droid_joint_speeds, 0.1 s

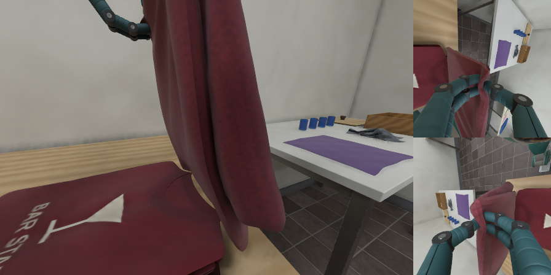R joints 162 26 -114 93 140 -109 -18, 336 -70 367, -5 -70 -71, 1 71 -71, 3, tips 0 -10 143, 12 10 145, -12 10 145. L joints 105 39 -50 72 -65 77 -31, 530 -81 355, -7 -71 -70, 2 -70 71, 3, tips 0 10 143, 12 -10 145, -12 -9 144. Torso joints 450. Base. Head -26 17. Camera 190 -41 237, 86 -42 -30, -43 -90 0

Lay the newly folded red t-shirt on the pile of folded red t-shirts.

[-0.04, -0.11, 0.04, -0.10, 0.02, -0.01, 0.03, 1.00, 0.000, 0.000, 0.000, 0.000, 0.000, 0.000, 0.000, 0.000, 0.000, -0.08, 0.10, 0.02, 0.10, 0.01, 0.00, -0.02, 1.00, 0.000, 0.000, 0.000, 0.000, 0.000, 0.000, 0.000, 0.000, 0.000, 0.000, 0.000, 0.000, 0.00, 0.00, 0.00]
